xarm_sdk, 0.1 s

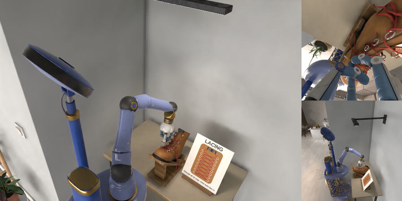R 463 13 1032, -23 -1 -97, 0 -100 1, 14, tips 0 28 100, 7 3 136, -8 3 136. Base. Camera -517 -618 2174, 65 50 -57, 62 -79 2
arm.set_servo_cartesian([463.0, 13.5, 1031.7, 179.7, 13.4, -0.1])
arm.set_gripper_position(82)
arm.move_thumb(0.0, 28.2, 100.0)
arm.move_index(7.1, 3.2, 136.5)
arm.move_middle(-8.1, 3.2, 136.4)
base.move(0.0, 0.0, 0.0)

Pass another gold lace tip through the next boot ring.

arm.set_servo_cartesian([464.4, -16.3, 1028.3, 179.8, 12.8, -0.1])
arm.set_gripper_position(62)
arm.move_thumb(0.0, 28.1, 100.1)
arm.move_index(5.2, 3.2, 135.1)
arm.move_middle(-5.6, 2.9, 134.7)
